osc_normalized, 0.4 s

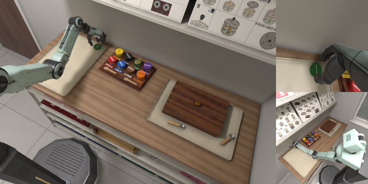R 825 20 59, 0 0 -100, 83 -55 0, 64, tips 20 15 149, 31 97 150, 8 98 150, -13 49 79. Base. Camera -111 -641 1075, 53 17 -83, 38 -92 5

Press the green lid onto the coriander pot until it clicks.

[0.003, 0.006, -0.014, 0.004, 0.003, -0.452, -0.11, 0.000, 0.000, 0.000, 0.000, 0.000, 0.000, 0.000, 0.000, 0.000, 0.000, 0.000, 0.000, 0.000, 0.000, 0.000]
